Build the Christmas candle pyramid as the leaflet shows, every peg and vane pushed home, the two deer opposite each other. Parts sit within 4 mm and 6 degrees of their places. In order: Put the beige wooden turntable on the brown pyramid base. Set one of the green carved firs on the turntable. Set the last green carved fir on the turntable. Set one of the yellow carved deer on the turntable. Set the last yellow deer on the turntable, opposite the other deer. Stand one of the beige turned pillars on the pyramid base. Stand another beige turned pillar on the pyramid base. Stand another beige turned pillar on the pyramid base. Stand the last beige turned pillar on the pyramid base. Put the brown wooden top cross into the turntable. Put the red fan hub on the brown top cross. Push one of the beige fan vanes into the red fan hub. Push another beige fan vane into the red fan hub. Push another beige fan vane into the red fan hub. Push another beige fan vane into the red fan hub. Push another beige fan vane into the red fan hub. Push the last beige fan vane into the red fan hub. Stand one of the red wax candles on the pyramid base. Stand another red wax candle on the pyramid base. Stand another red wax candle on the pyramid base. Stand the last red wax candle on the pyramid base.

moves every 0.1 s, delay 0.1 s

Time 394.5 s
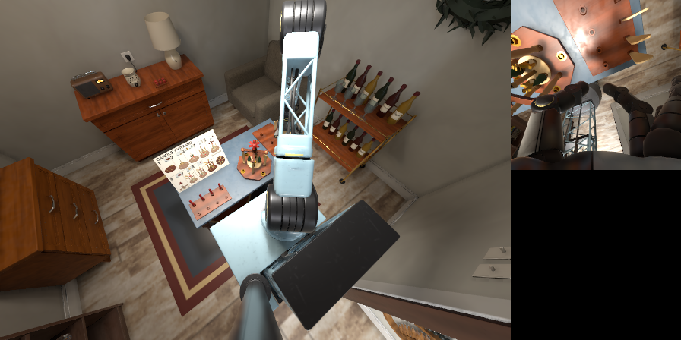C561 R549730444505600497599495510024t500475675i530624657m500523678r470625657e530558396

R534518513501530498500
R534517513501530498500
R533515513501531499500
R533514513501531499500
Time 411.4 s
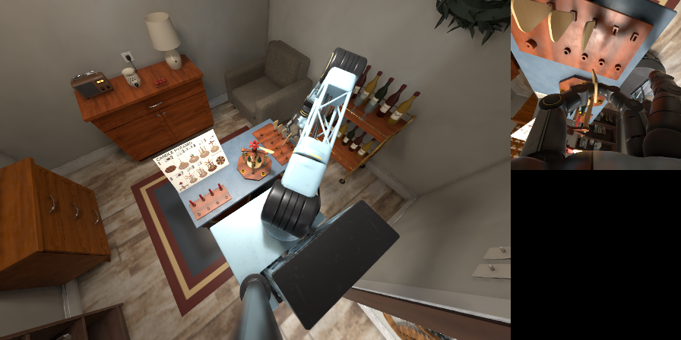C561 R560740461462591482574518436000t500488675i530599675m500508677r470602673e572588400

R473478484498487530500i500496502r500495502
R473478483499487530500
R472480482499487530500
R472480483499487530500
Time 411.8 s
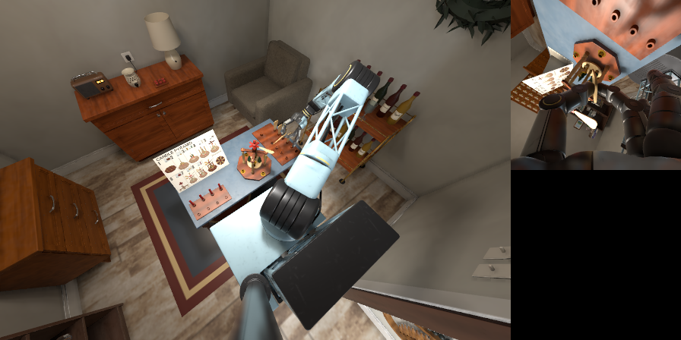C561 R549730454434570471572547449000t500488675i530595676m500508677r470596675e587597395

R473481484498487530500
R476482486498487529500e513549498
R478484488498489528500e507548500
R481486489498491525500e502542501
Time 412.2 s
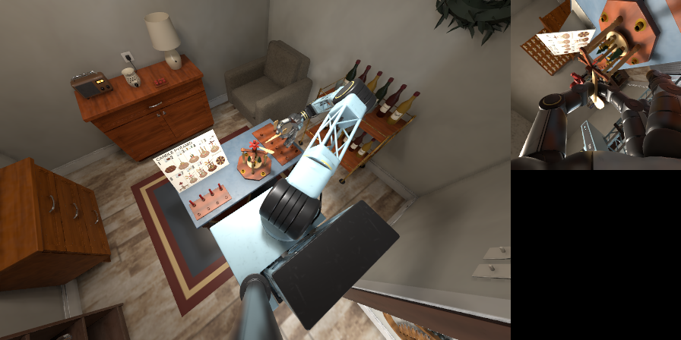C561 R538722447419540456557572460000t500488675i530595676m500508677r470596676e593613394

R483491490498493518500
R485495492498496511500
R491498495499498506500
R497500497
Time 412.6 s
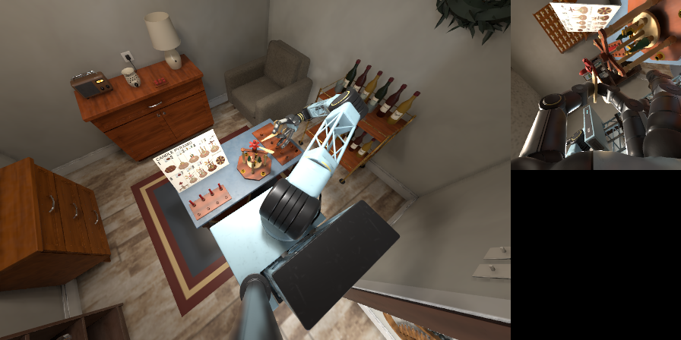C561 R532717444417521449544582463000t500488675i530595676m500508677r470596676e593624394

hold
hold
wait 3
R499500499
R497500498
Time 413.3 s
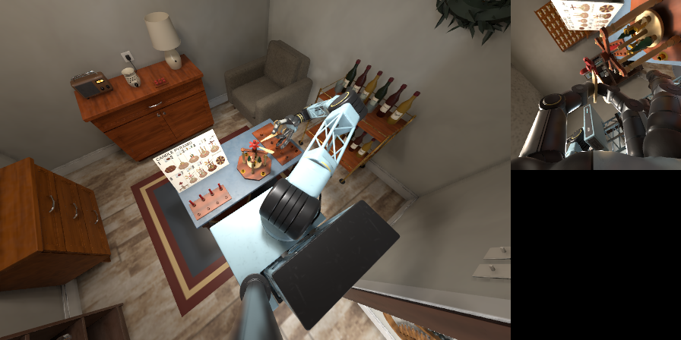C561 R531718443417520449543582463000t500488675i530595676m500508677r470596676e593625394

R495500498
R495500497
R495500497
R496500497
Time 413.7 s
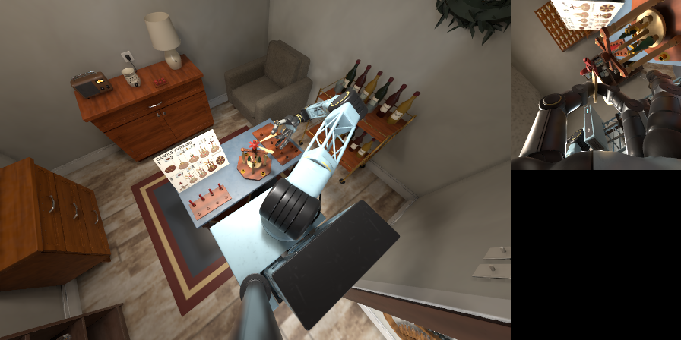C561 R530718442417520448543582463000t500488675i530595676m500508677r470596676e593624394

R495500498
R495501497
R495501497
R495500497
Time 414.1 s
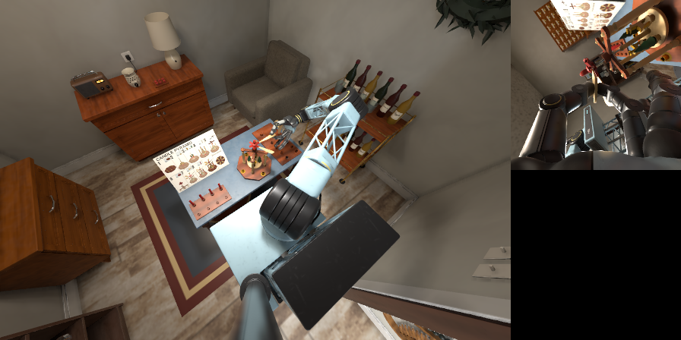C561 R528718441417520449543582463000t500488675i530595676m500508677r470596676e593624394

R495500498
R495501497
R495501497
R495500497
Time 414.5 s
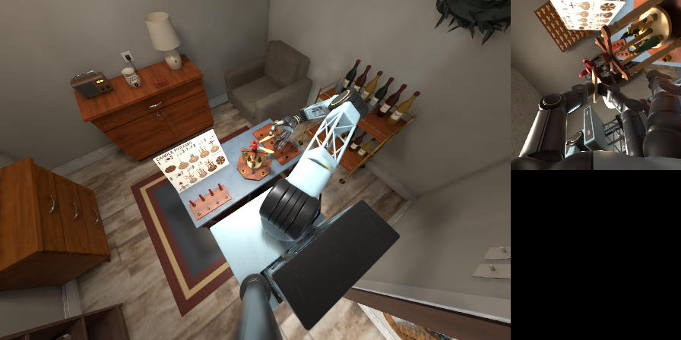C561 R526718440417520449543582463000t500488675i530595676m500508677r470596676e593623395

R495500497500500499500
R495499497
R495498498501500499500
R495498497501500499500
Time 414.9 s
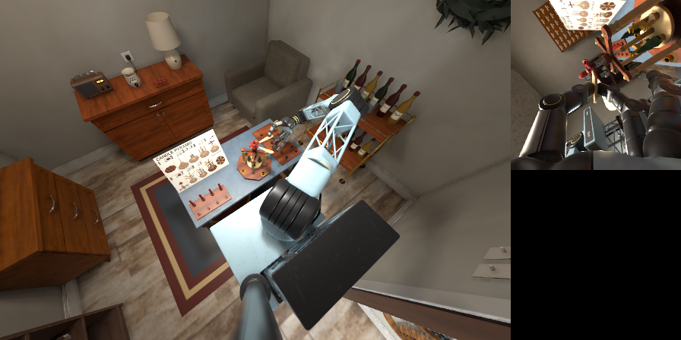C561 R524718439417520449543582463000t500488675i530595676m500508677r470596676e593622395

R496499497
R498500498500500499500
hold
hold
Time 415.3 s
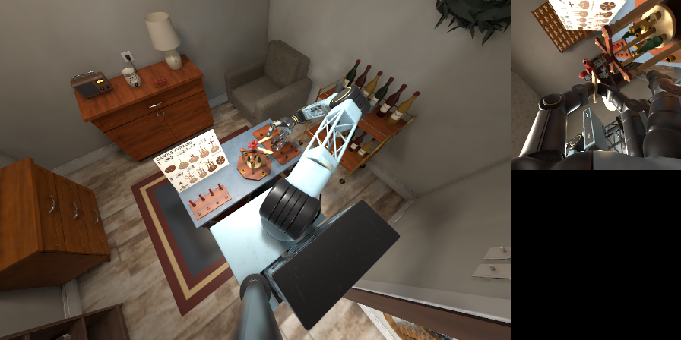C561 R522718438417522449544582463000t500488675i530595676m500508677r470596676e593620395

hold
hold
Re492494505
Re483490511
Re477487514
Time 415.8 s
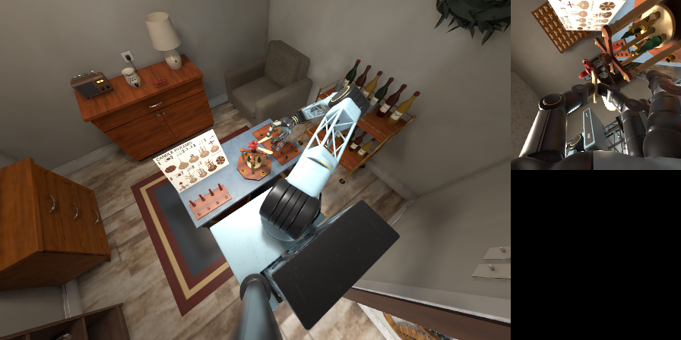C561 R522719438417522449544582463000t500488675i530595676m500508677r470596676e591619395

Re476487513
Re476489513
Re478491511
Re477492511
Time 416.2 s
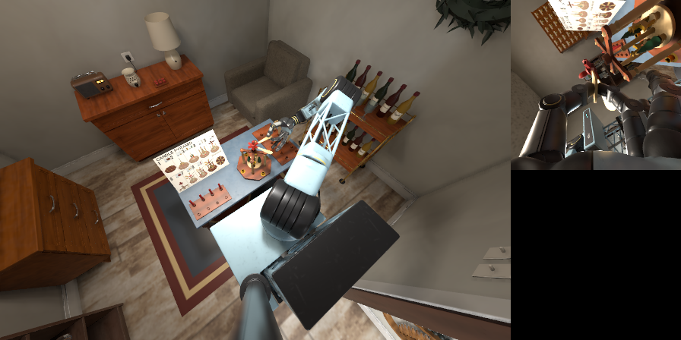C561 R522718438417522449544582463000t500488675i530595676m500508677r470596676e582614400

Re476493511
Re475494511
Re476495510
R502500497500503500500e485492505
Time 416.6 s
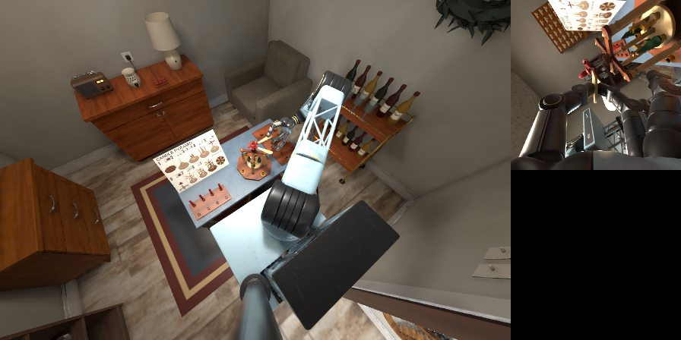C561 R522718438417522449544582463000t500488675i530595676m500508677r470596676e573611405

R505500491500508500500
R508500483500515500500
R510500477500522500500
R509500472499526501500
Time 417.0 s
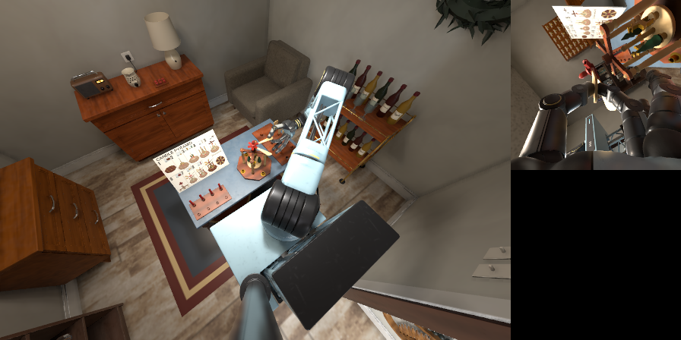C561 R524719434410522462538582457000t500488675i530595676m500508677r470596676e573605404

R507500470500527501500
R504500469500527500500
R501500469500527500500
R498500469500527500500
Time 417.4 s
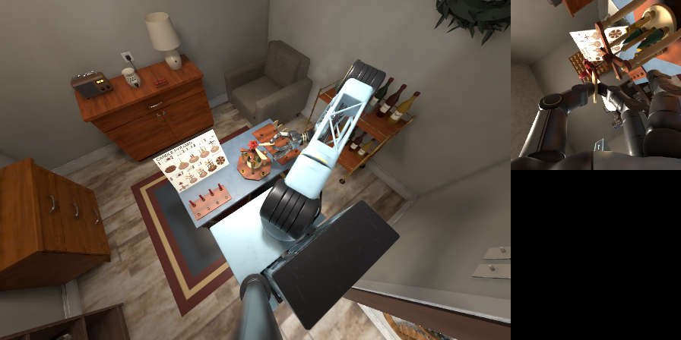C561 R526719423402520498518582446000t500488675i530595676m500508677r470596676e589595393

R496500469500527500500
R493500470499527500500
R489500471499526500500
R489500476500522500500
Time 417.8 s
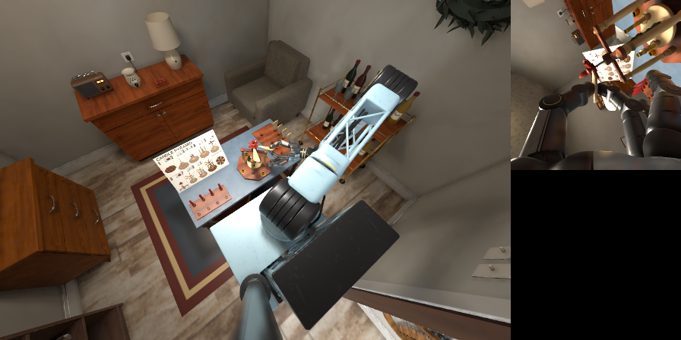C561 R525719412408520535496582443000t500488675i530595676m500508677r470596676e606592379

R491499483500517500500
R494499490500510500500
hold
hold
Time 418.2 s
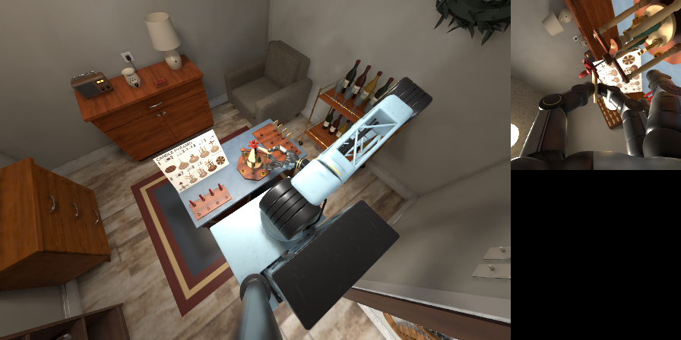C561 R522719406418520553484582445000t500488675i530595676m500508677r470596676e616596370

hold
R500500500t500523488m500465479r500499501
Rt500511495m500482492r500499500
Rt500499500m500499500r500500499
Rm500501500r500501500
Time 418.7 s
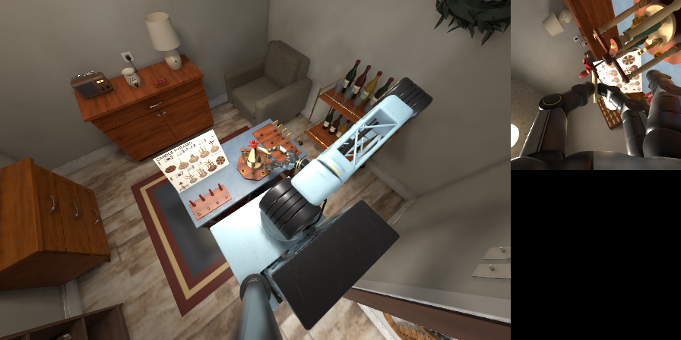C561 R522719406418520553484582445000t500487675i530595676m500508677r470595676e616596369

Rr500501500
Rt500500499m500500499
Rt500499499m500500499
Rt500496499m500503499
Rt500496500
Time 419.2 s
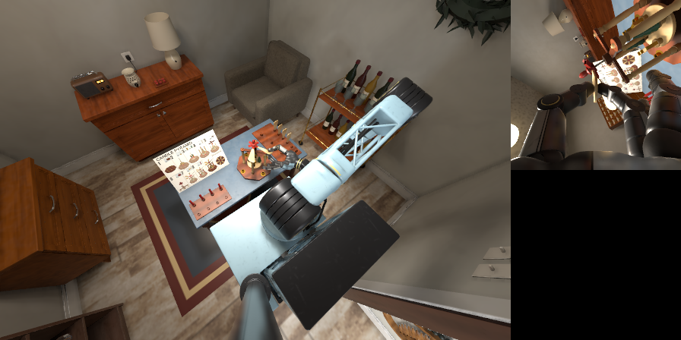C561 R522719406418520553484582445002t500485675i530595676m500511677r470596676e616596369

hold
Ri500513493m500504501r500513493
Rt500500501i500517491r500518489
Rt500500501i500517490r500520488
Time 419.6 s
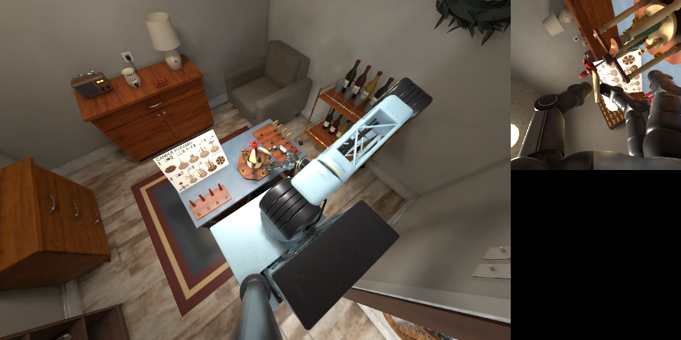C561 R522719406418520553484582445009t500482674i530601674m500514677r470602673e616596369

Rt500500501i500515490r500517488
Ri500511491m500501500
Ri500510491r500507494
Ri500505496r500504496
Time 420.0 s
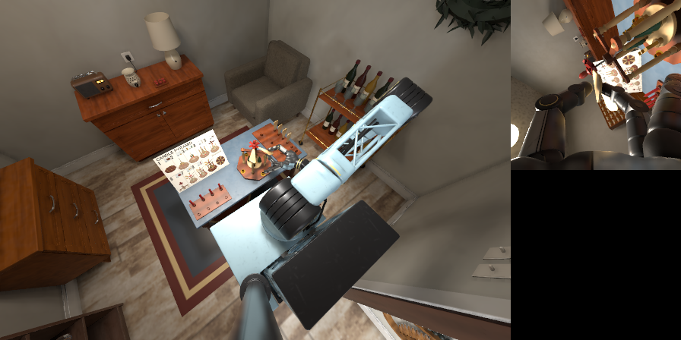C561 R522719406418520553484582445011t500481676i530619662m500516678r470621660e616596369

Ri500503497
Ri500503497r500502499
Ri500505496
Ri500505496
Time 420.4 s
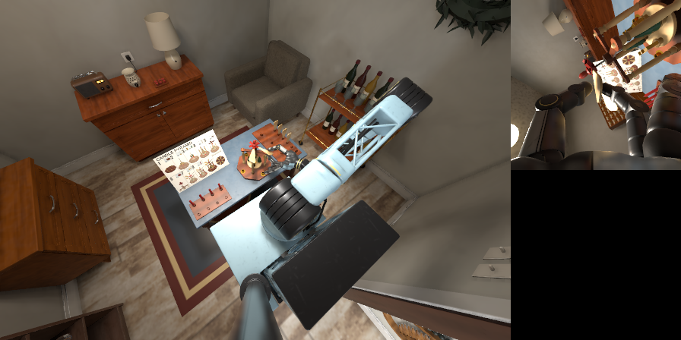C561 R522719406418520553484582445012t500481676i530617663m500516678r470625656e616596369

hold
R503500498t500497500i500505496m500503500
R510498492t500494500m500506500
R520499492499500498500
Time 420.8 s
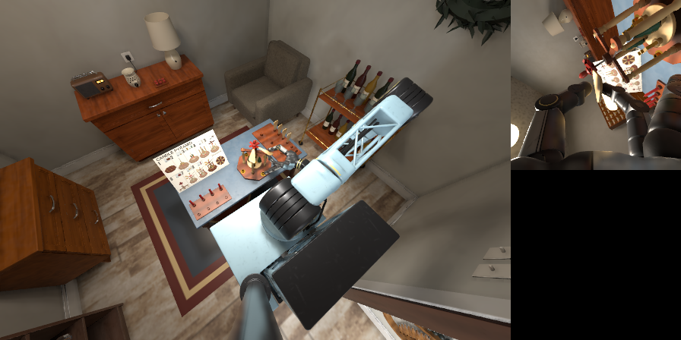C561 R523719405418520553484582445014t500480676i530623659m500518678r470625657e617596369

R529503501496497494500
R533510517492494489500i500503498
R534516536488492483500
R531518548486491480500e451460530
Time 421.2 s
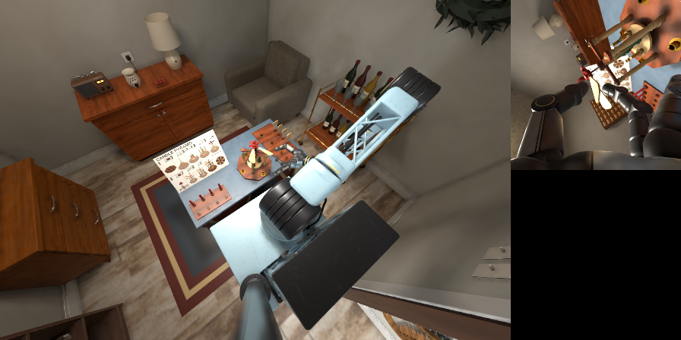C561 R534722408418532547496579439023t500476676i530624658m500522678r470625657e614588369

R525516552486492480500i500501499e450468530
R521514551487493480500
R518513550488494479500e448480529
R516514550488495479500e456487524
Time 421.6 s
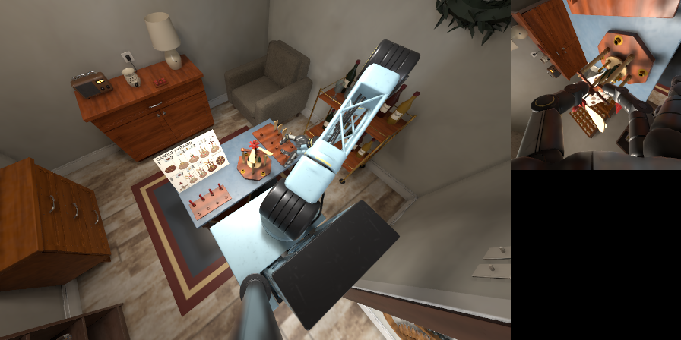C561 R545729428426561529523563426023t500475676i530625657m500522678r470625657e594575381

R516514551488495478500e462494521
R518516551489496476500e459500524
R517517552489496475500e451505528
R516517551490496473500e444511531
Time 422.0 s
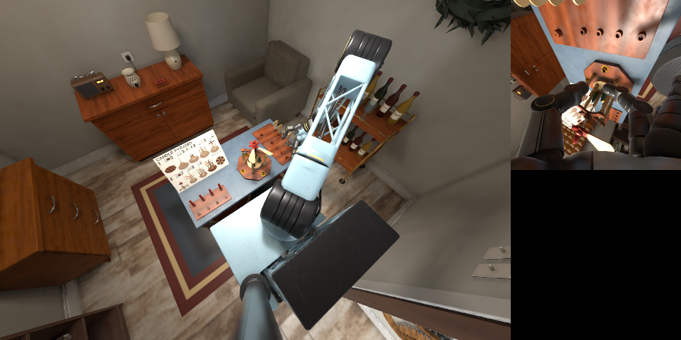C561 R553736448447584513544541420023t500475676i530625657m500522678r470625657e577573390

R517516551491497472500e439516532
R517515550492498472500e436521531
R515514548493498472500e434528529
R512514542495498475500e439531524
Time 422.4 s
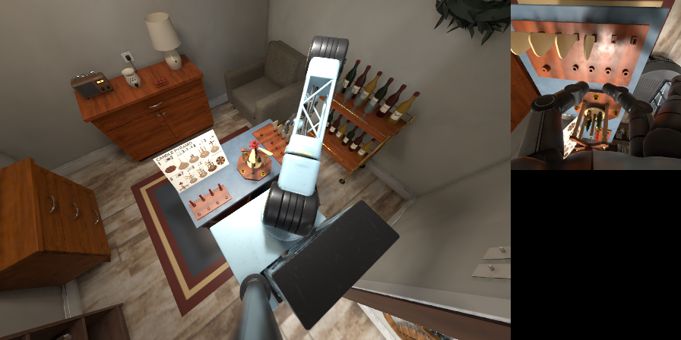C561 R561742467479598499557511419024t500475676i530625657m500522678r470625657e556580403

R509516531497498480500e449531519
R506514518499499486500e464524513
R502508508
hold
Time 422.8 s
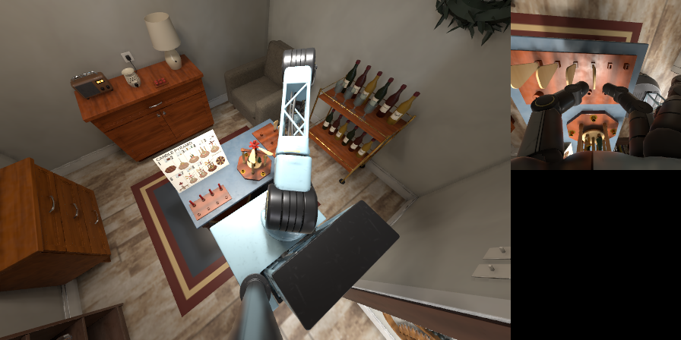C561 R565748478503600494559494420024t500475676i530625657m500522678r470625657e537591410

hold
hold
hold
R500509499t500503500m500497500
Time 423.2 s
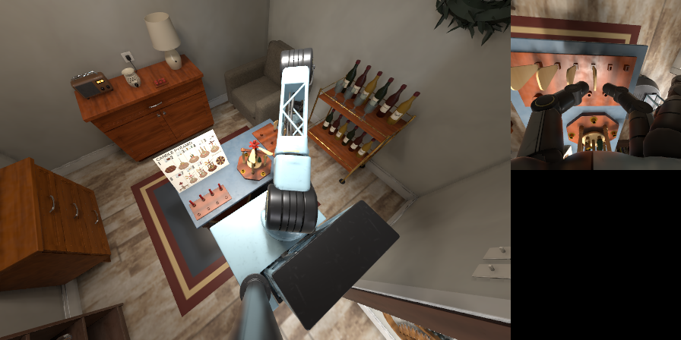C561 R565748478504600495559494420024t500475676i530625657m500522678r470625657e535592410

R500519499t500504500m500496500
R499524499t500504500m500496500
R499521500t500504500m500495500
R500512499500500500500t500504500m500495500
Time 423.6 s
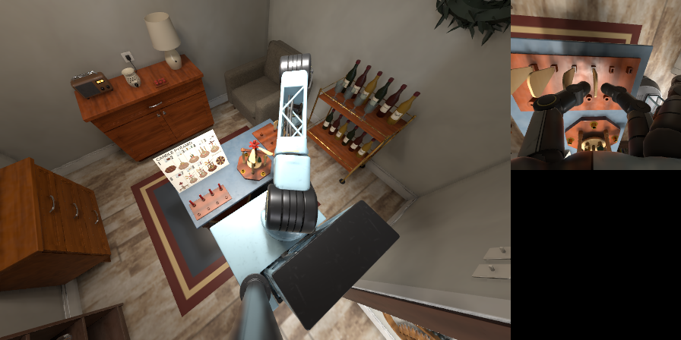C561 R564755478504600495559493420016t500479676i530625657m500519678r470625657e535597412

Rt500504500
Rt500504500m500495500
Rt500504500m500495500
Rt500504500m500495500
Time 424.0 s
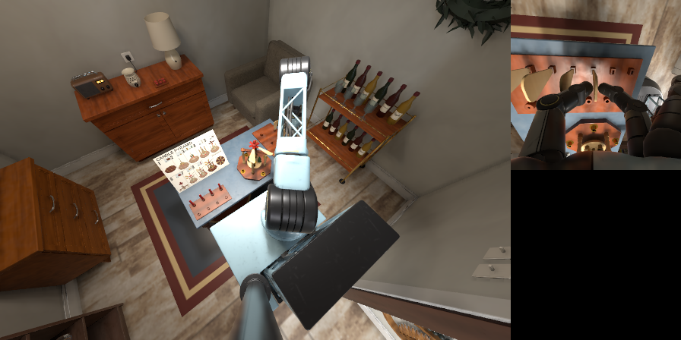C561 R565757478504600494559493420007t500483676i530625657m500513678r470625657e536600412

Rt500504500m500495500
Rt500504500m500495500
Rt500504499i500499501m500493497
Rt500513493i500494505m500478488r500496503
Rt500522488i500493506m500465478r500493506
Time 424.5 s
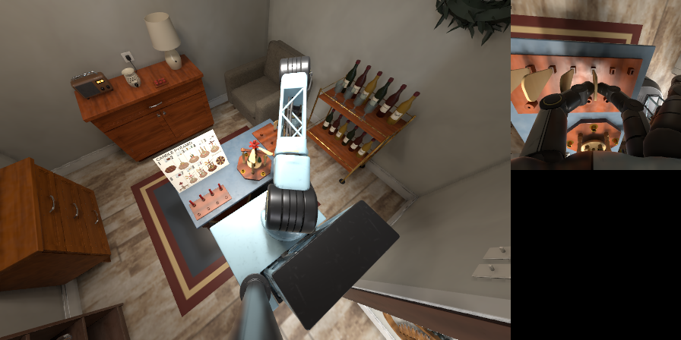C561 R565757478504600495559493420000t500486676i530624657m500509678r470625657e536600412

Rt500525486i500493506m500463476r500493506
Ri500492506m500463476r500492506
R500498500i500492506r500492506
R500490500i500492506r500492506
